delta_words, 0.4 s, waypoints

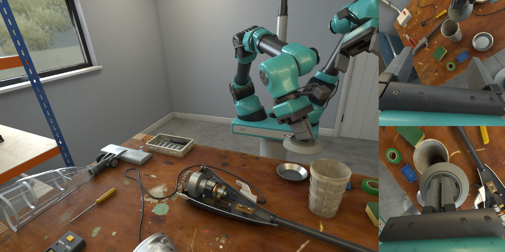R 285 297 519, 30 86 -41, -81 0 -59, 5. L 474 132 634, -47 66 -59, -27 53 81, 94. Camera 540, -5 41 91, 99 11 0

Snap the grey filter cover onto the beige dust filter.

R right 40 down 13 near 25 tipaway 0 close 4 L right 0
